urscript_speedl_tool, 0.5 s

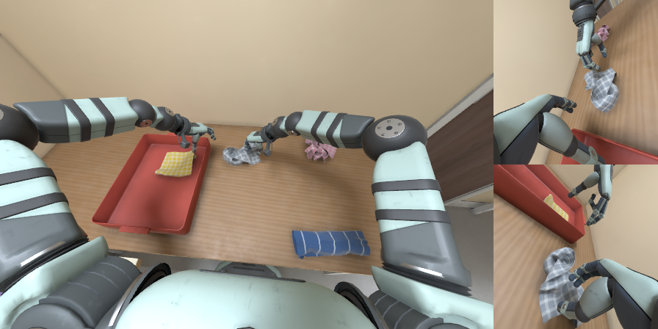R 30 552 456, 0 100 0, -82 0 57, 35, tips 12 15 104, 21 63 106, 5 63 106, -8 33 56. L -174 501 450, 0 100 -1, -68 0 -73, 81, tips 12 10 103, 20 -89 104, 6 -88 105, -9 -33 56. Base. Head 5 55. Camera 638, 0 82 57, 100 0 0

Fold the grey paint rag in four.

speedl(in_tool([-0.013, 0.003, 0.014, -0.03, 0.00, -0.07]), a=5) # right
rq_move(147) # right
set_thumb([0.002, 0.002, 0.000]) # right
set_index([-0.002, -0.003, 0.000]) # right
set_middle([0.000, 0.000, 0.000]) # right
set_ring([0.000, 0.000, 0.000]) # right
speedl(in_tool([0.000, 0.000, 0.000, 0.00, 0.00, 0.00]), a=5) # left
rq_move(1) # left
set_thumb([0.000, 0.000, 0.000]) # left
set_index([0.000, 0.000, 0.000]) # left
set_middle([0.000, 0.000, 0.000]) # left
set_ring([0.000, 0.000, 0.000]) # left
set_base([0.000, 0.000, 0.000])
set_head([0.00, 0.00])
